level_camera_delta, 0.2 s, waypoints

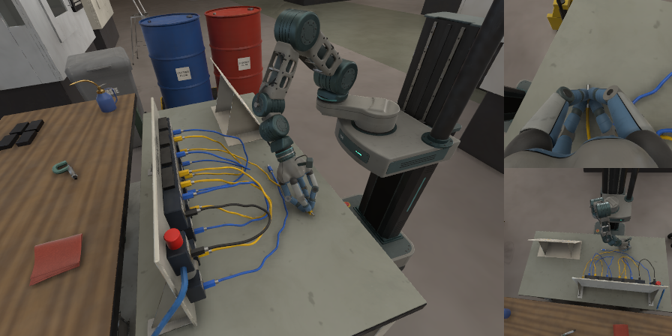R 139 603 519, 37 78 -51, -89 45 4, 4, tips 0 -8 158, 11 0 159, 0 16 160, -15 0 161. Base. Camera 632, -4 65 76, 100 6 0

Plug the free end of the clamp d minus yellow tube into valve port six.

R500500499500500500496t500511494i484500491m500480489r521500489 B500500500
